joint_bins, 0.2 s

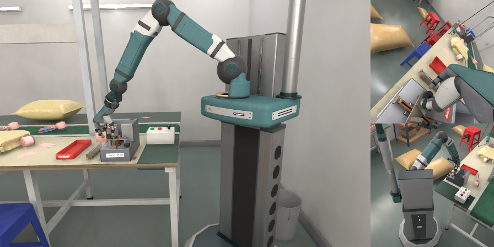R joints 54 44 104 4 -11, 396 -449 115, -18 5 -98, 69 -70 -16, 20, tips 17 21 125, 15 67 126, 6 44 74. Torso joints 667. Base. Camera 787 542 419, -64 -72 -25, -74 67 -2

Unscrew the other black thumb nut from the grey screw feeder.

133 127 128 130 128 43 128 128 128 128 129 128 128 128 128 128 128 128 128
